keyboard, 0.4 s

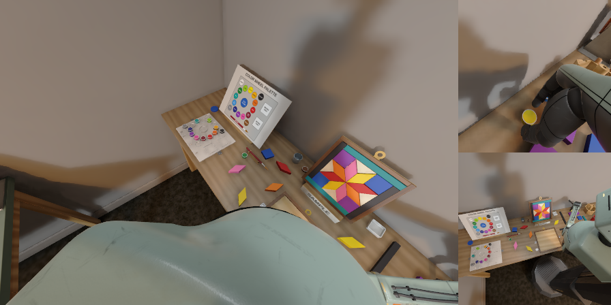R 769 737 -72, 15 97 21, 83 0 -56, 23, tips 20 26 149, 20 85 150, 8 53 89, -13 48 80. Base. Camera 765, 0 82 57, 100 0 0

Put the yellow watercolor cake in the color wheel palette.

> d2 f8 w1 x10 thumb 0 3 0 index 0 -6 0
